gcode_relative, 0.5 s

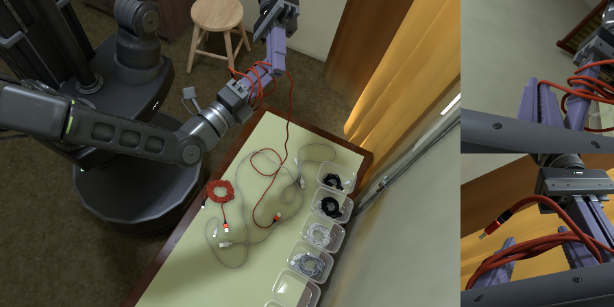R 529 119 511, 23 96 14, 14 -18 97, 59. L 564 68 578, 49 -86 -14, -41 -9 -91, 3. Camera 719 -361 1045, -25 41 -87, 86 52 0

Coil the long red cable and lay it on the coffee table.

T1 G91 G1 X-9.4 Y-0.6 Z-0.4 A0.2 B0.0 C15.9 S59.5
T2 G91 G1 X20.2 Y5.0 Z-19.6 A-16.5 B28.9 C-11.4 S20.4
